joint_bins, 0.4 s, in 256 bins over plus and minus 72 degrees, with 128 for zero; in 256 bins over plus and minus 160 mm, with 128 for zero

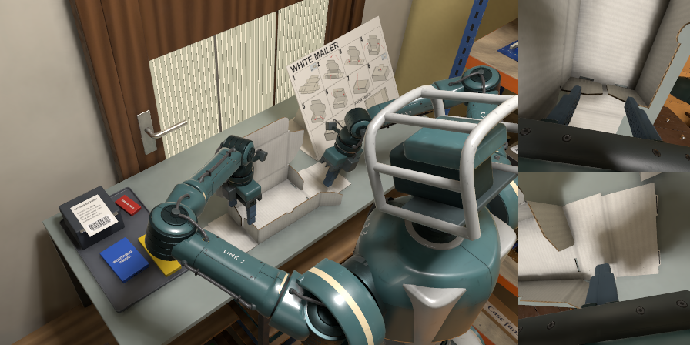R joints 109 53 -121 117 -84 55 -121, 422 -175 41, 11 26 -96, 2 -97 -26, 0. L joints 103 27 -107 94 103 -78 -26, 465 94 72, -3 -1 -100, -100 0 3, 67. Torso joints 393. Base. Camera -204 578 1059, 54 -44 -72, -62 -78 1

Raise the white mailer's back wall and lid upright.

133 138 123 149 121 134 140 1 128 128 128 128 128 128 128 157 127 128 128 128
